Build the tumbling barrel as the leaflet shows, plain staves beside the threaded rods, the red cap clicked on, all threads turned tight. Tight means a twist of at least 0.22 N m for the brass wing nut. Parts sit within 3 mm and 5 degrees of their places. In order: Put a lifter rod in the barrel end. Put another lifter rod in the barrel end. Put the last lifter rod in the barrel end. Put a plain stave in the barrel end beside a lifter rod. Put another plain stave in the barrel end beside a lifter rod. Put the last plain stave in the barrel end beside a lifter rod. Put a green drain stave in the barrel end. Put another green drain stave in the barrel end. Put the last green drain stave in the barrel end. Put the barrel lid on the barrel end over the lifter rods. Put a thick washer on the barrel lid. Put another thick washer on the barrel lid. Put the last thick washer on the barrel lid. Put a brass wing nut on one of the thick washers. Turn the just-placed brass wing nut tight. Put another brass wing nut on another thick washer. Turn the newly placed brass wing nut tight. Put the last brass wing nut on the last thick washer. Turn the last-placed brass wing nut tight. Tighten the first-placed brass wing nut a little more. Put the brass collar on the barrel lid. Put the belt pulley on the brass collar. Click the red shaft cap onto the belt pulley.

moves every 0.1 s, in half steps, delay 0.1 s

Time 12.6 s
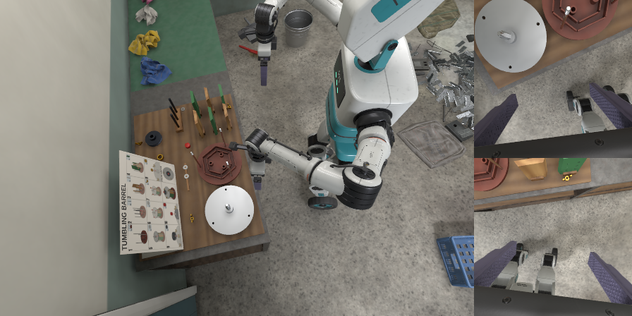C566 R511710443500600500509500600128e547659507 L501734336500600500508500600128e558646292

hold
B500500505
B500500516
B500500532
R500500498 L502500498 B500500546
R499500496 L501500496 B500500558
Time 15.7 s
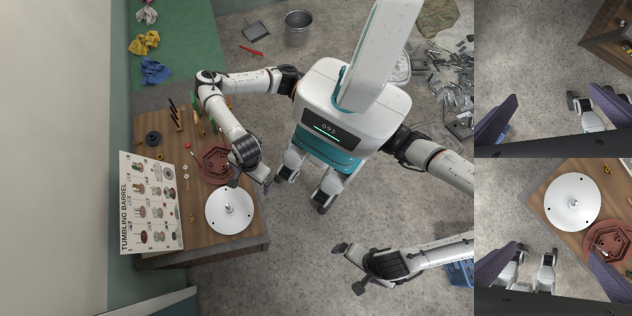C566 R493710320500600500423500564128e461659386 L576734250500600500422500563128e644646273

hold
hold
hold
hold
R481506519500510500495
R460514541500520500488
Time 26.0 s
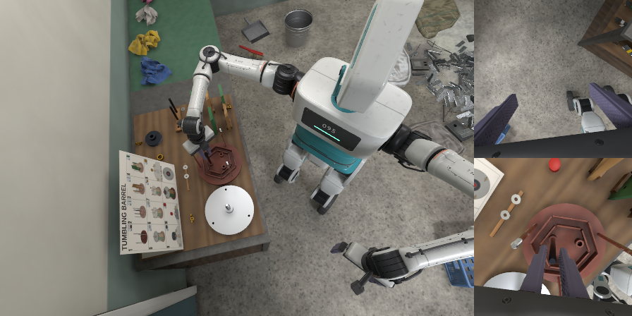C566 R441755367500600501574500567022e457684439 L575734250500600500422500563128e644646273

R499430504
R485438521500502500500
R460462551500506500500
R444484574500508500503
R439496583500510500500
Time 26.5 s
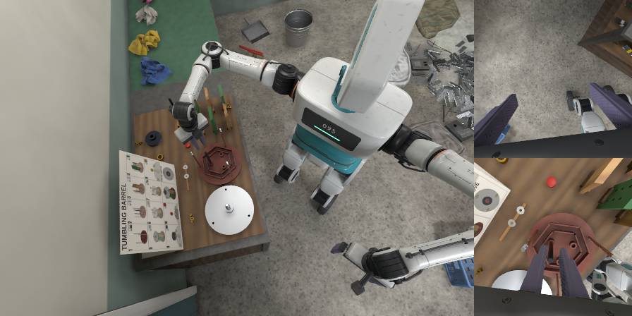C566 R434741376500600500577500564022e460683446 L575734250500600500422500563128e644646273

R437500584502510500505
R439502581502510500500
R439504581500510502500
R437504584500508502500
R437504584500508500503
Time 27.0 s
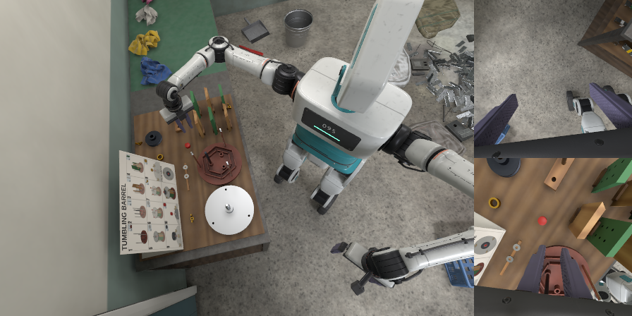C566 R417741399500600500582500557027e465687456 L575734250500600500422500563128e644646273

R439506581502510500500
R439508581502510502500
R439506581500510502500
R439506581500510502503
R438506579502508502500
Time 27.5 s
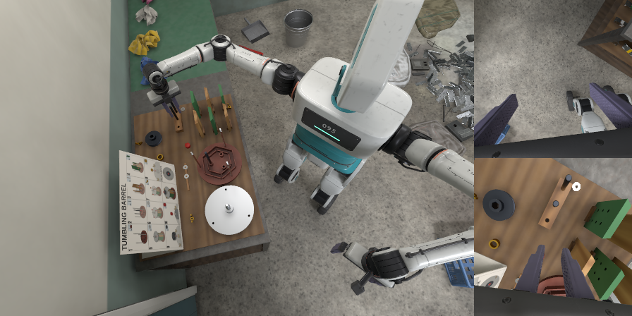C566 R400743422501600499587500549033e466687456 L575734250500600500422500563128e644646273

R443512570502506502500
R458520552500506502500
R475522531
R488512512
hold
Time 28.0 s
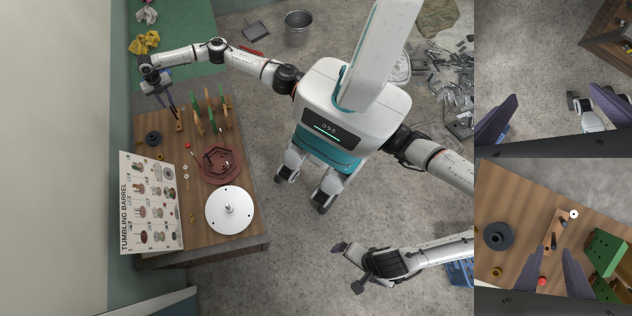C566 R391747435500600499589500545033e463686453 L575734250500600500422500563128e644646273

hold
hold
R502518502502502500500
R505536503
R502548502
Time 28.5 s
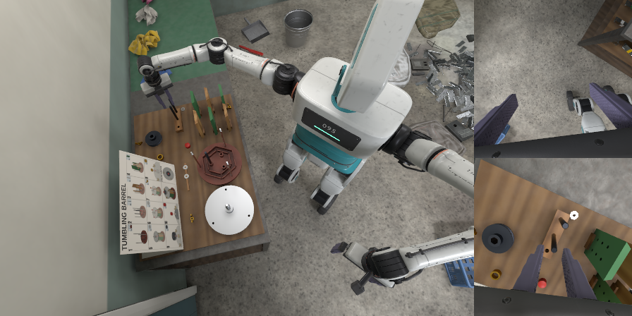C566 R391750435500600501589500545033e463687453 L575734250500600500422500563128e644646273

R502550500
R500542500
R500530502
R500514500
R500504500
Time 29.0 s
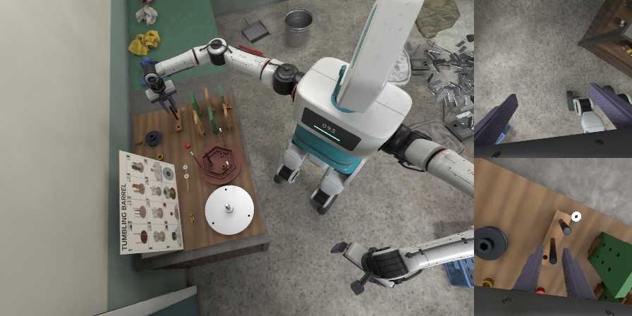C566 R391761435500600501589499545033e464688453 L575734250500600500422500563128e644646273

hold
R500500500500500500467
hold
hold
hold
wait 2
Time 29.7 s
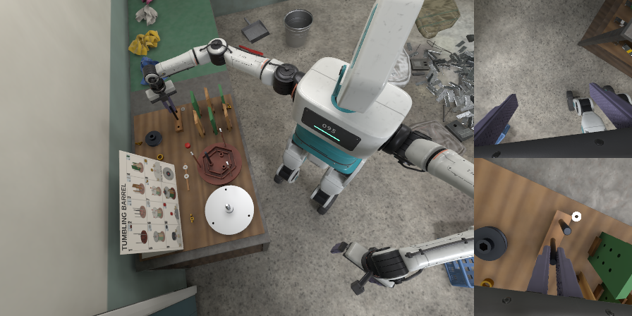C566 R391761435500600501589500545011e464688453 L575734250500600500422500563128e644646273

R500486500
R500462500
R503444493
R510438484
R522450464
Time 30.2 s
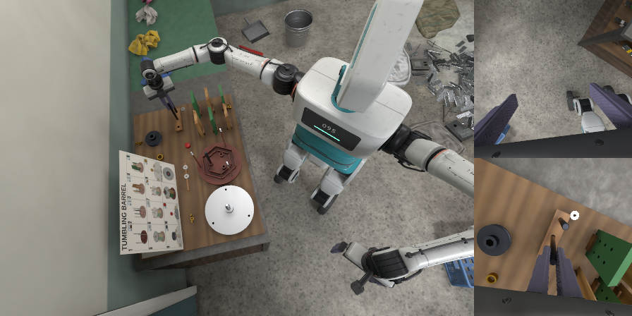C566 R391752434500600501589500545011e464687454 L575734250500600500422500563128e644646273

R540472435
R553490416
R558498411
R561500415
R565500418
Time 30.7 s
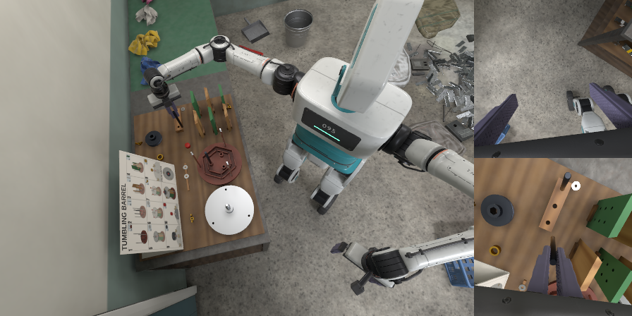C566 R405747413499600501589500545011e466687456 L575734250500600500422500563128e644646273

R572500421
R576500424
R579500428
R582500431
R585500437
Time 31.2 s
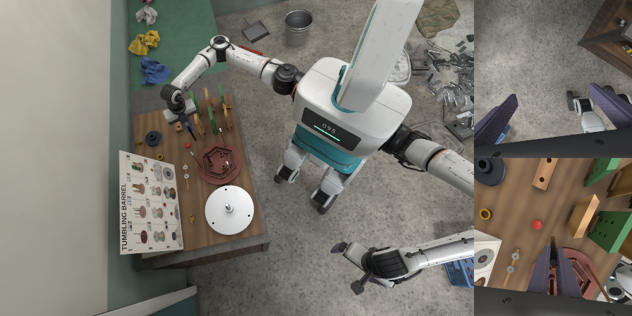C566 R426747392499600501589500545011e465687456 L575734250500600500422500563128e644646273

R588500443
R591500448
R594500454
R581508466
R555520477
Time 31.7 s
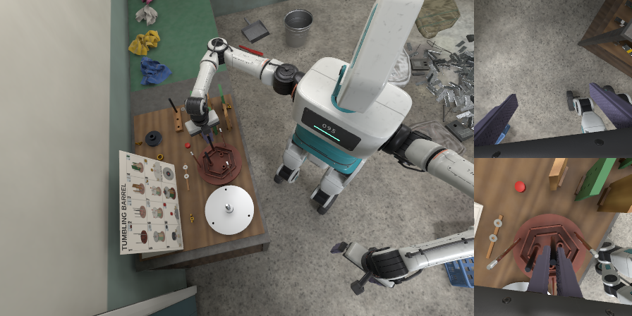C566 R448747380499600501589500545011e464687453 L575734250500600500422500563128e644646273

R530520487
R512510496
hold
R500500500
hold
hold
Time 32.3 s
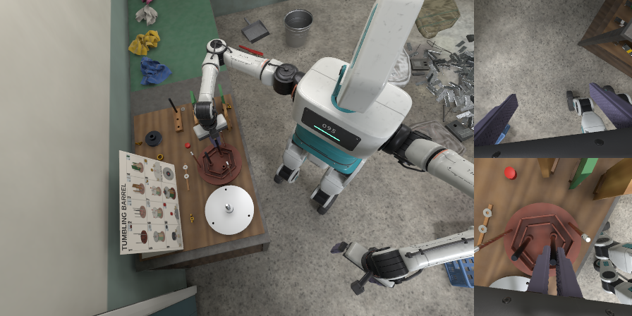C566 R454750377500600501589500545011e463687452 L575734250500600500422500563128e644646273

R502504502500500502500
R503508504
R502510502
R500510500
R500510500
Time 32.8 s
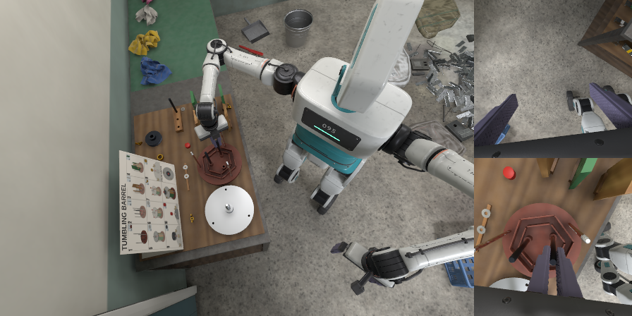C566 R454752378499600501589500545011e463688452 L575734250500600500422500563128e644646273

R500510500
R500510500
R500510500
R500510500
R500510500
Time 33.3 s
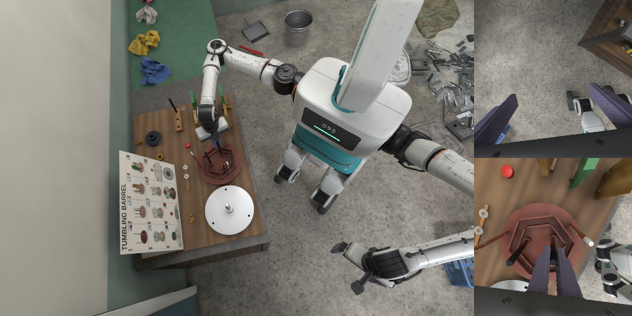C566 R454755378499600501589500545011e463688452 L575734250500600500422500563128e644646273

R500510500
R500510500
R500506500
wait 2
R500502500500500500511
hold
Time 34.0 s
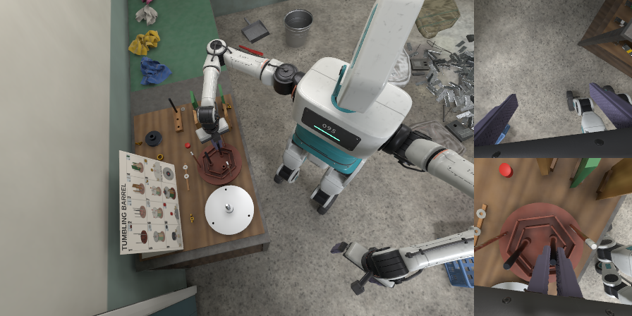C566 R454757378499600501589500545011e463688452 L575734250500600500422500563128e644646273

hold
hold
R500490500
R500470500
R500452500
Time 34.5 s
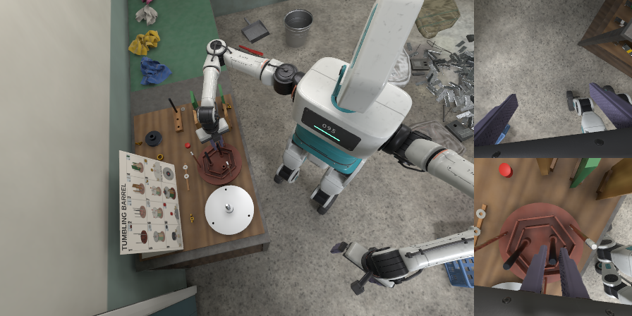C566 R454757378499600501589500545022e463688452 L575734250500600500422500563128e644646273

R500442500
R494442511500502500500
R479450532500504500500
R466464552500506500503
R458480566500508500500
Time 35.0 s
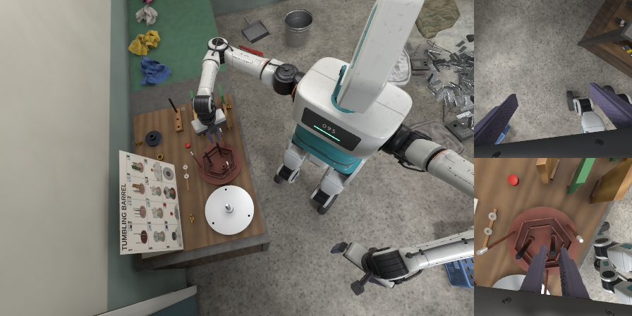C566 R451741382499600500590501543022e466687457 L575734250500600500422500563128e644646273

R460490564500508498500
R466494552502506500500
R477496534
R490498514500502500500
hold
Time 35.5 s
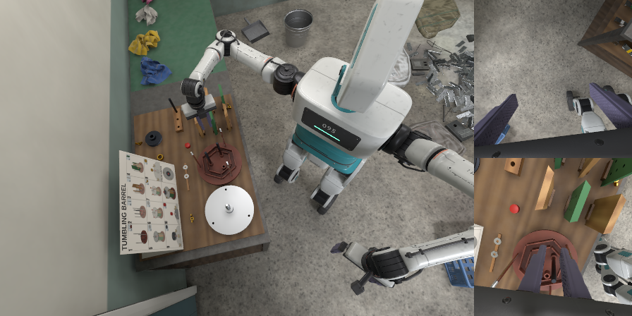C566 R443739396499600500592500538025e471687463 L575734250500600500422500563128e644646273

hold
hold
hold
B500500504
B500500517
R500500500 B500500532
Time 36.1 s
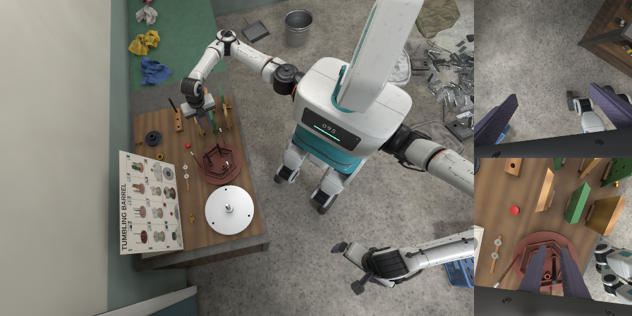C566 R442739395500600500592500539025e470687461 L577734250500600500422500562128e646646274

B500500539
R500500498 L502500500 B500500533
B500500517
R498500502 L498500500
hold
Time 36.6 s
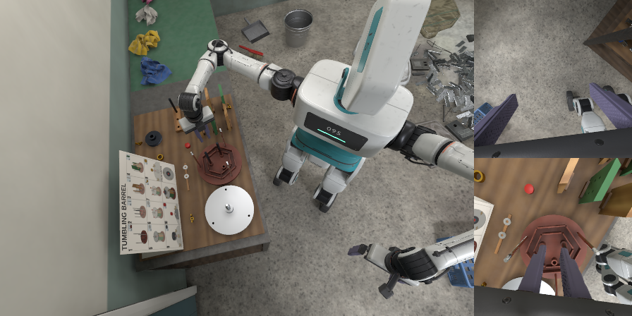C566 R442739380500600500588500548025e463687450 L591734250500600500416500554128e657646281

R500500502
R502500500
hold
hold
R483502521500502500500
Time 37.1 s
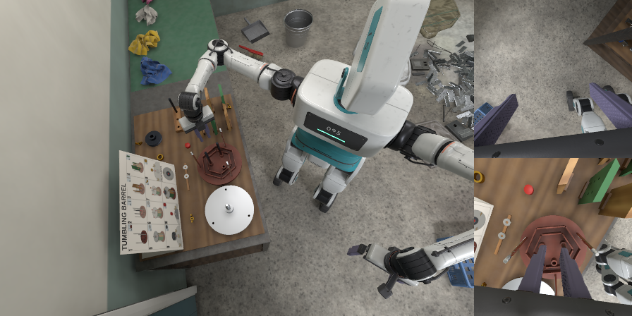C566 R442739380500600500588500548025e464687451 L590734250500600500416500554128e656646280

R465504542500506500500
R451504559500508500500
R443504570500508500503
R438506575500510500500
R438506575500510500504
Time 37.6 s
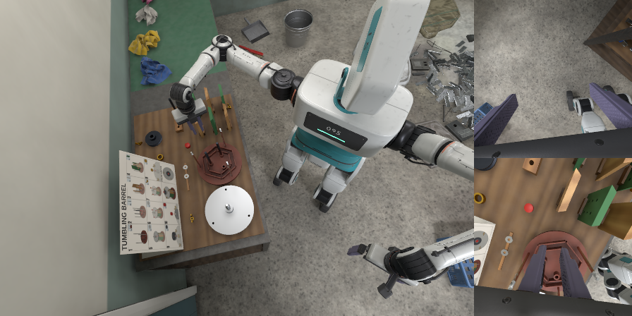C566 R430740395500600500591500542025e470686458 L590734250500600500416500554128e656646280

R440506575500510502500e515504518
R440506575500510502500
R438506575502508502500
R437506573502508502500
R437506573500510502500
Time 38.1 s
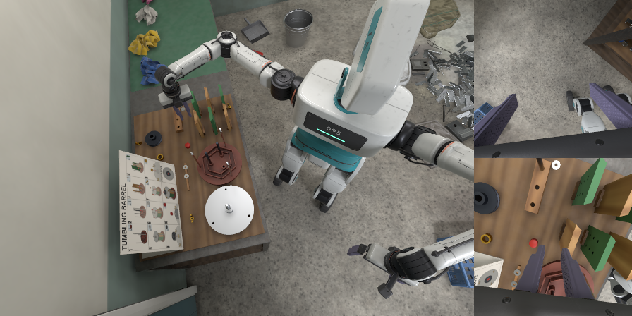C566 R414742415500600500594500534029e472686461 L590734250500600500416500554128e656646280

R438504575500510502503
R437504573502510500500
R437506573502510500505
R437508573502508502500
R441508571501508504500
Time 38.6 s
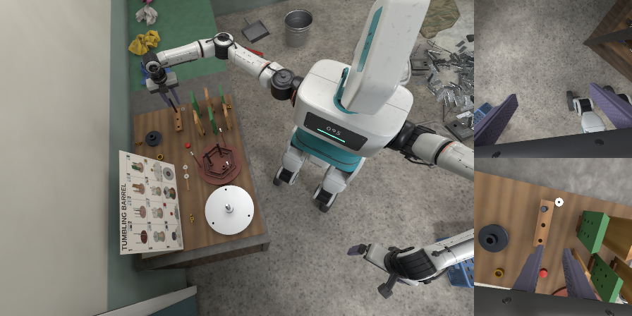C566 R397743436501600500597499525034e467686455 L590734250500600500416500554128e656646280

R454516552500508502500
R469522534
R482516515502502502500
R493504505
R498500500502500502500
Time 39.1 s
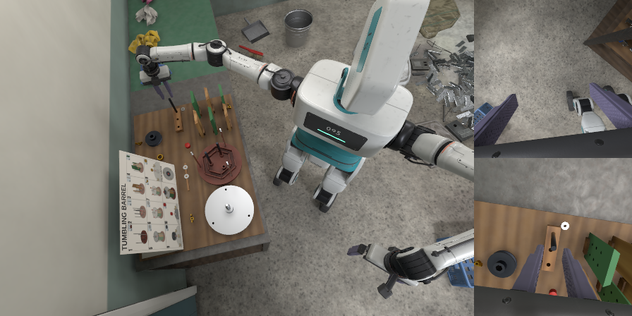C566 R388747447501600499598499520034e462686449 L590734250500600500416500554128e656646280

hold
R500502500
R502518500
R504536501500500502500
R502546502
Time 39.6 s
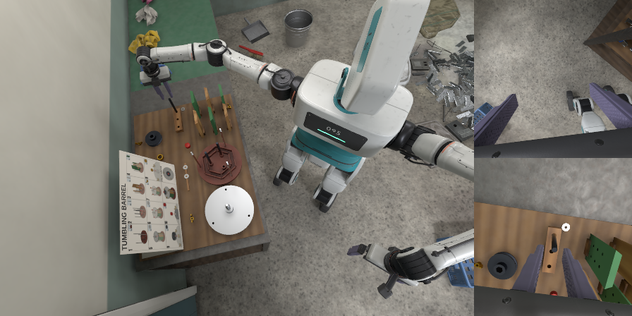C566 R388750447500600500598500520034e463686451 L590734250500600500416500554128e656646280

R502548502
R500540498
R500528500
R500514500
R500504500
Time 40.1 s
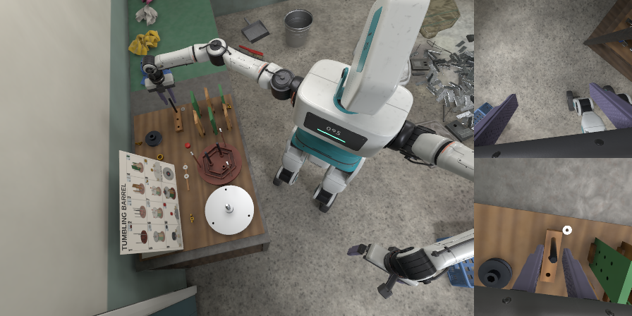C566 R388760447500600500598500520034e464686451 L590734250500600500416500554128e656646280

hold
R500500500500500500466
hold
hold
hold
hold
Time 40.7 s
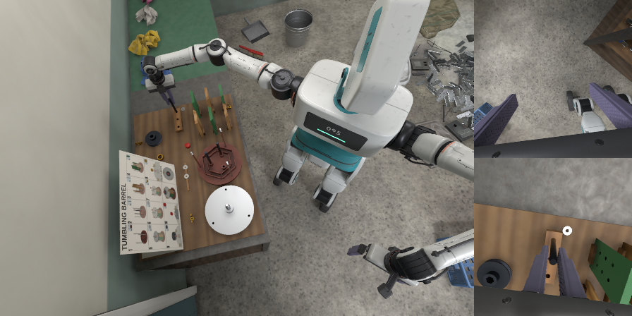C566 R388761447499600500598500520011e464687451 L590734250500600500416500554128e656646280

hold
R500496498
R500476498
R500452500
R500432500e500502502
R500422498e497502496
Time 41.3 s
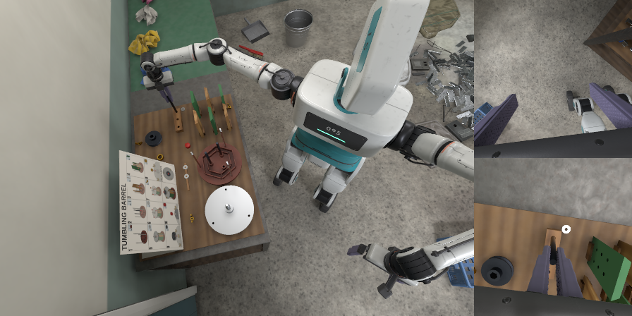C566 R388751447499600500598500520011e464686451 L590734250500600500416500554128e656646280

R500410498e490498488
R502402498e484494478
R511402490e484494478
R517410479
R520440474
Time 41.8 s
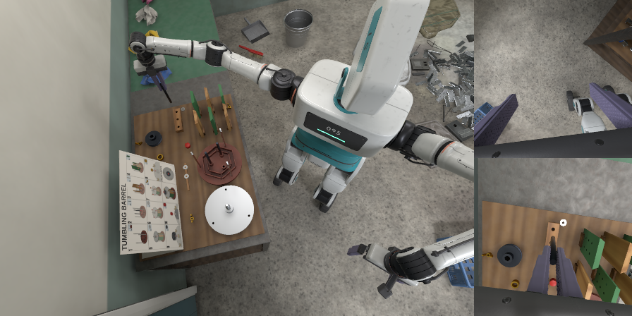C566 R390726445499600500598501520011e461685447 L590734250500600500416500554128e656646280

R522472472
R524486474e511496516
R524488472e513490518 Le498498500
R524488472e513486516
R533490458e516486522
